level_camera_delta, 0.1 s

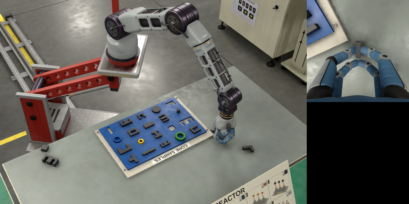R 329 1419 1250, 0 100 0, 98 0 18, 6, tips 19 -10 146, 18 13 146, -18 6 143, -18 -5 143. Base. Camera 1443, 1 69 72, 100 -1 0

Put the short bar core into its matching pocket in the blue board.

R475475502500497500494t500515493i500479490m500486493r500514493 B500500500
